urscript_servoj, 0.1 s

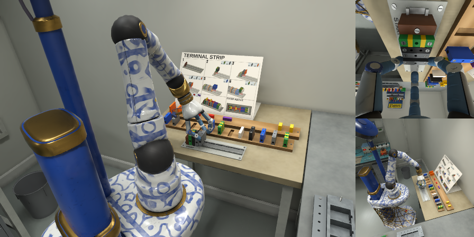R joints -69 22 -37 125 -19 45 56, 392 111 68, 16 -43 -89, 97 -9 22, 43, tips 0 -34 147, 29 21 147, -16 9 142. Torso joints 480. Base. Camera -259 -495 675, 56 65 -51, 72 -68 -9
servoj([-1.2041, 0.3899, -0.6458, 2.1742, -0.3254, 0.7883, 0.9722])
rq_move(178)
set_thumb([0.000, -0.034, 0.147])
set_index([0.029, 0.021, 0.147])
set_middle([-0.016, 0.009, 0.142])
set_torso([0.480])
set_base([0.000, 0.000, 0.0000])

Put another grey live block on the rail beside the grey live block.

servoj([-1.1991, 0.4063, -0.6388, 2.1770, -0.3187, 0.7711, 0.9753])
rq_move(206)
set_thumb([0.000, -0.021, 0.143])
set_index([0.019, 0.004, 0.142])
set_base([0.000, 0.000, 0.0001])
